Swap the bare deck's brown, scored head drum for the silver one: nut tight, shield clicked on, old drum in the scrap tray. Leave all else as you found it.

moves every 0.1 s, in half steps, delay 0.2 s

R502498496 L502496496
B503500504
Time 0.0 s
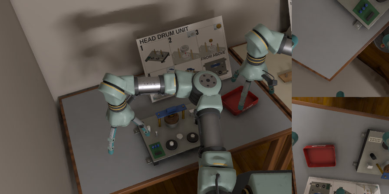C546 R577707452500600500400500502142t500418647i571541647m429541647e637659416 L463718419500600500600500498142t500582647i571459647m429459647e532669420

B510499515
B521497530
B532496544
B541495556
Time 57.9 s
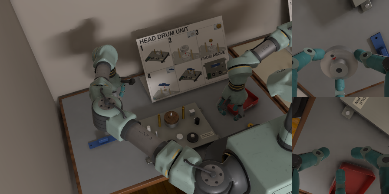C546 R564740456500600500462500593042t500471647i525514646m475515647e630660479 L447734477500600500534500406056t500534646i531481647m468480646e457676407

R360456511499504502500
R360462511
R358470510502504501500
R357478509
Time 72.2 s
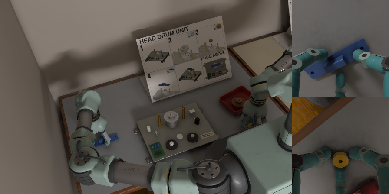C546 R589760454500600500431500572036t500474646i522513647m478513647e647672479 L430759445500600500407500464047t500532646i527484647m473484647e440698375

Rt500505500i495497500m505497500 Lt500487500i489506500m511507500
Rt500505500i495497500m505497500 Lt500496498i496503498m504503498
Rt500505500i495497500m505497500 Lt500492497i491506495m509506495
Rt500502499i495497498m505497498 Lt500498499i498501499m502501499
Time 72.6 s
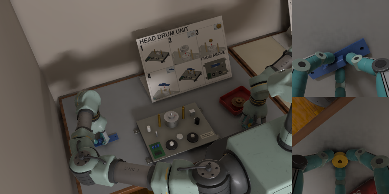C546 R589760454500600500431500572023t500480647i517510647m483510647e647672479 L430759445500600500407500464020t500518647i516491647m484491647e440698375

R501496498t500507496i489494494m511494494 Lt500494499i493504498m507504498
R503476499t500512494i484491490m517490490 Lt500490496i487507494m513507494
R501454498t500513494i483491490m517491490 Lt500488494i484509491m516509491
R489428499
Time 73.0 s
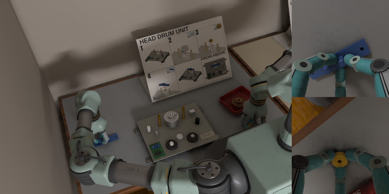C546 R589760454500600500431500572020t500481646i515508647m485508647e648672479 L430759445500600500407500464014t500515646i513493646m487493646e440698375

R472416501500498500500i485492491
R439418504m516491490 Lt500490495
R408428507500496500500 L503494499
R382440509500494500500 L503474499
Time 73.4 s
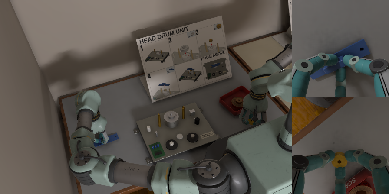C546 R587751454500600500430500572020t500481646i515508646m485508647e648667478 L430759445500600500407500464012t500514645i512493645m488493645e440698375

R367446510500492500500 L503448499
R363448510 L503418499
R363448510499492502500 L503396499
R363448510 L503378499500502500500
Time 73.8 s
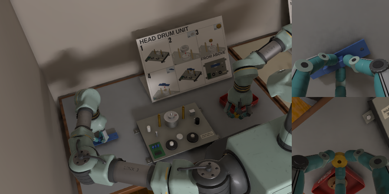C546 R569742456500600500428501570019t500481646i515508646m485508646e634660479 L430755445500600500407500464012t500514645i512493645m488493645e440697375

R362450512499492502500 L504366497500504500500
R360456511 L501374498
R358462510502492501500 L503396499
R358470510502494501500 L503432499
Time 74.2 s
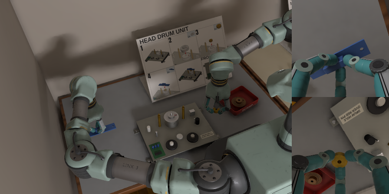C546 R548734458500600499426501567019t500481646i515508646m485508646e616656477 L430738445500600500406500465012t500514645i512493645m488493645e440689375

R356478511502492501500 L503462499
R359486513
R365494511501492503500 L504492497
R386496509
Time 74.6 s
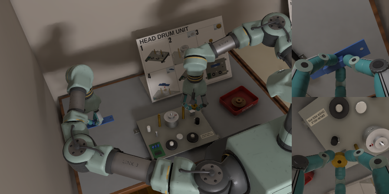C546 R526730460501600499424501565019t500481646i515508646m485508646e597655471 L430728445500600500406500466012t500514645i512493645m488493645e440682376

R410498506501494503500t500513494m515490491
R444498502 Li485507491m515507491
R472498501
Rt500509496i490495495m510493495
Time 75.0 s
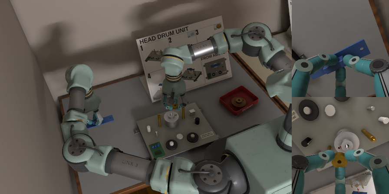C546 R509730461500600499422501562019t500481646i515508646m485508646e580658464 L430727445500600500406500466012t500514645i512493645m488493645e440682376

R500496500
Rm511493494
hold
hold
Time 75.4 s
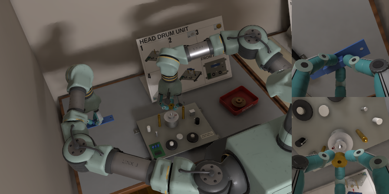C546 R506730461500600499421500562020t500481646i515508646m485508647e576659462 L430727445500600500406500466012t500514645i512493645m488493645e440682376

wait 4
R504518497500502500500
R504538497
R504550497
R502548496 L503496499
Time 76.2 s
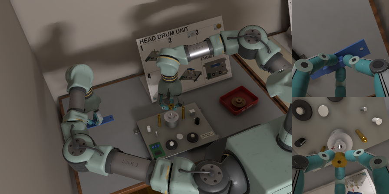C546 R506731461500600500421500562020t500481646i515508646m485508647e576659462 L430727445500600500406500466012t500514645i512493645m488493645e440682376

R504538497
R504530497
R503520499
R503510499
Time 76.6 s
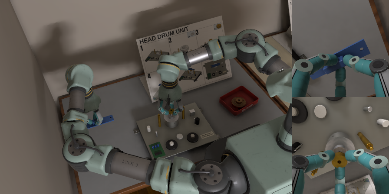C546 R506738461500600499422500562020t500481646i515508646m485508647e576663463 L430727445500600500406500466012t500514645i512493645m488493645e440682376

Lm516506491
hold
Ri490494495m511493494
Rt500510496i490493495m512493494
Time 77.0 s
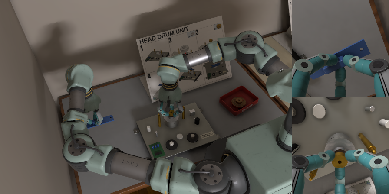C546 R506740461500600500422500562020t500481646i515509646m485508647e575665463 L430727445500600500406500466012t500514645i512493645m488493645e440682376

R504500497500510500500t500512494i487492493m515491492
R503500499500550500500t500513494i486491492m516490491
R503500499500598500500
R503498499500640500500i485492492
R503498499500662500500
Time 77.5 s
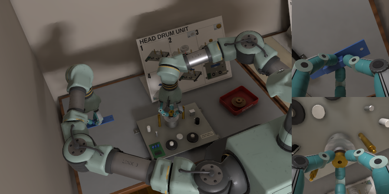C546 R506740461500600500425500566020t500482646i516508646m485509647e575665463 L430727445500600500406500466012t500514645i512493645m488493645e440682376

R503500499500670500500 Li484506491
R503500499501672503500
R503500499502672501500
R503500499502672501500
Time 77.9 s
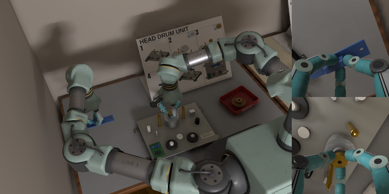C546 R506740461500600500490500600019t500482646i515508646m485509646e575666463 L430727445500600500406500466012t500514645i512493645m488493645e440682376

R503500499500672500500
R503500499499672502500
R503498499501674503500
R503498499502674501500
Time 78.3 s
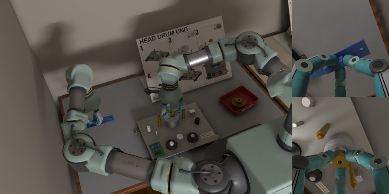C546 R506740461500600500571500571019t500482646i515508646m485509647e576666464 L430727445500600500406500466012t500514645i512493645m488493645e440682376

R503500499502674501500
R503500499500672500500
R503500499499672502500e502522505
R503500499499672502500
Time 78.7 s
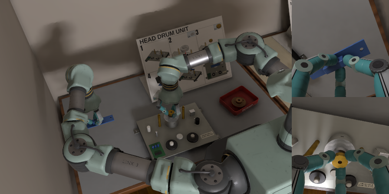C546 R506740461500600500599500489019t500482646i516508646m485509647e576667464 L430727445500600500406500466012t500514645i512493645m488493645e440682376

R503500499500674500500i484493492m515488490
R503500499500674500500
R503500499500674500500
R503500499500672500500
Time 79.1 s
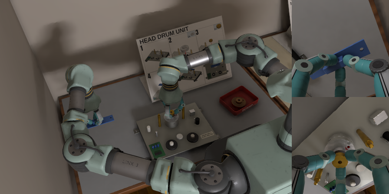C546 R506740461500600500554500416019t500482646i516508646m485509646e576670465 L430727445500600500406500466012t500514645i512493645m488493645e440682376

R503500499500672500500
R503500499500672500500
R503500499500674500500
R503500499500674500500
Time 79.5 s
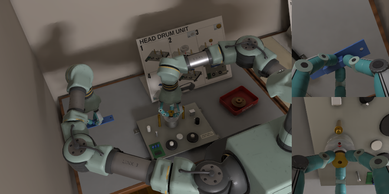C546 R506740461500600500469500405019t500482646i515509646m485509646e576672465 L430727445500600500406500466012t500514645i512493645m488493645e440682376

R503500499500674500500e498534504
R503500499500664500500
R503500499500624500500
hold
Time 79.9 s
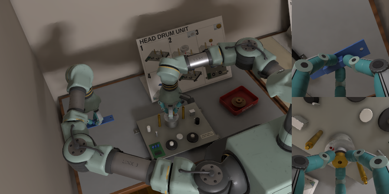C546 R506740461500600500406500465019t500482646i515509646m485509646e577674466 L430727445500600500406500466012t500514645i512493645m488493645e440682376

hold
hold
hold
hold
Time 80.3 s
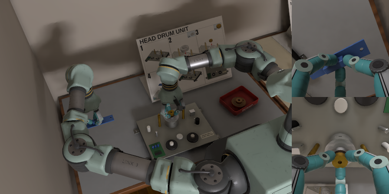C546 R506740461500600500402500517019t500482646i515509646m485509646e577677466 L430727445500600500406500466012t500514645i512493645m488493645e440682376

R503498499t500509496i488494495m511491494
R503496499500490500500t500503498i496498498m504497498
R503492499500450500500t500499500i501500500m499500500
R503488499500402500500t500498500i502501500m498501500
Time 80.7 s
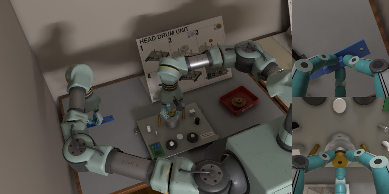C546 R506740461500600499402500519020t500482646i515509646m485509646e577677466 L430727445500600500406500466012t500514645i512493645m488493645e440682376

R503488499500362500500t500497500i503502500m498502500
R503488499500340500500t500497500m498502500
R504492497500332500500
R504494497500328500500t500499500i502501500m497501500
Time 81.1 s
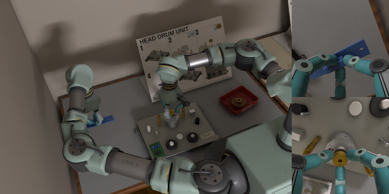C546 R506739461501600499404500473026t500478646i518510646m483510647e576675466 L430727445500600500406500466012t500514645i512493645m488493645e440682376

R503496499500328500500m498501500
R503498499500328500500
R503498499500328500500t500499500
R504496497500328500500
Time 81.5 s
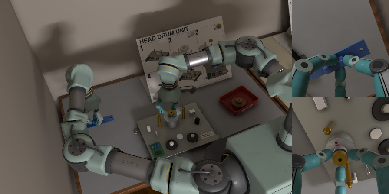C546 R506739461501600500460500408030t500477646i520511647m480512647e576671465 L430727445500600500406500466012t500514645i512493645m488493645e440682376

R504496497500326500500
R504496497500326500500
R503498499500326500500
R503498499500328500500
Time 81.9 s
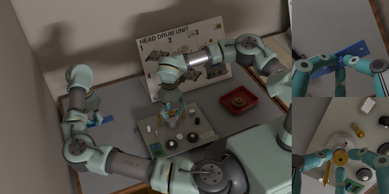C546 R506739461501600500546500411031t500476646i520512647m480512647e576669464 L430727445500600500406500466012t500514645i512493645m488493645e440682376

R503498499500328500500
R504496497500328500500
R504496497500328500500
R504496497500328500500
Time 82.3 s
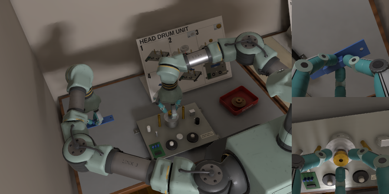C546 R506739461500600500598500480031t500476646i520512647m480512647e576667464 L430727445500600500406500466012t500514645i512493645m488493645e440682376

R503498499500328500500
R503498499500328500500
R503498499500326500500
R503498499500326500500 Lt500491496i483505491m517506491
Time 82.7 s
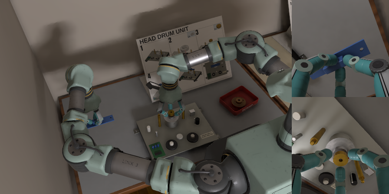C546 R506739461500600500577500564031t500476646i520512647m480512647e576665463 L430727445500600500406500466012t500514645i512493645m488493645e440682376

R504500497500326500500
R504504497500328500500
R504506497500328500500
R503508499500336500500
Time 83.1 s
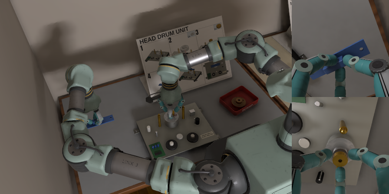C546 R506739461500600500498500600031t500476646i520512647m480512647e576664463 L430727445500600500406500466012t500513645i512492645m488493646e440682376

R503506499500376500500
hold
hold
hold
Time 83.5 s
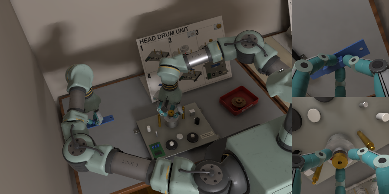C546 R506741461500600500428500569031t500476646i520512647m480512647e575664463 L430727445500600500406500466012t500513645i512492645m488493646e440682376

Ri501501500
hold
Rt500503501i497498501m504498500
Rt500504501m505497500
Rt500505500i496497500
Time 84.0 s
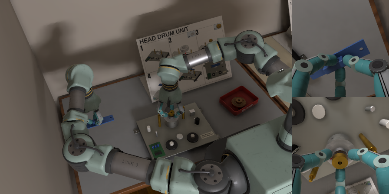C546 R506741461500600499422500563031t500476646i520512646m480512647e575665463 L430727445500600500406500466012t500513645i512492645m488493646e440682376

Rt500506500i494497500m505497500
R503496499500502500500t500501499i494497499m501500499
Rt500502499i498499499m502499499
R503498499500510500500t500507497i493496496m508495496
